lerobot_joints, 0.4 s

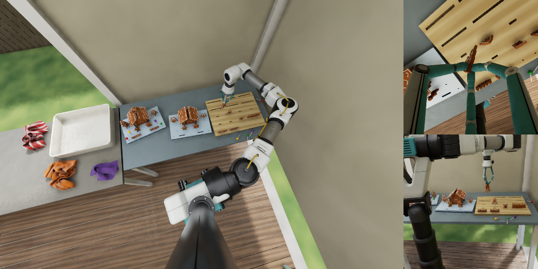R joints 85 66 -94 76 -91 81 -6, 548 -454 205, 0 0 -100, -96 -27 0, 1, tips 0 -11 198, 4 3 198, -4 3 198. Torso joints 526. Base. Camera 26 -36 1187, 33 -14 -93, -40 -92 -1
{"j1.pos": 84.5, "j2.pos": 66.0, "j3.pos": -93.9, "j4.pos": 75.9, "j5.pos": -90.5, "j6.pos": 80.5, "j7.pos": -5.9, "grip.pos": 1, "thumb_x.pos": 0.0, "thumb_y.pos": -11.0, "thumb_z.pos": 198.0, "index_x.pos": 3.8, "index_y.pos": 3.4, "index_z.pos": 197.9, "middle_x.pos": -4.1, "middle_y.pos": 3.3, "middle_z.pos": 198.1, "t1.pos": 526.2, "forward.pos": 0.0, "left.pos": 0.0, "turn_left.pos": 0.0}

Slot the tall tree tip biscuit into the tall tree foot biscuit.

{"j1.pos": 89.2, "j2.pos": 56.5, "j3.pos": -96.8, "j4.pos": 79.8, "j5.pos": -89.7, "j6.pos": 82.4, "j7.pos": -9.0, "grip.pos": 11, "thumb_x.pos": 0.0, "thumb_y.pos": 7.2, "thumb_z.pos": 190.9, "index_x.pos": -17.5, "index_y.pos": -10.1, "index_z.pos": 186.8, "middle_x.pos": 18.6, "middle_y.pos": -11.2, "middle_z.pos": 185.9, "t1.pos": 520.9, "forward.pos": 0.2, "left.pos": -0.1, "turn_left.pos": 0.0}
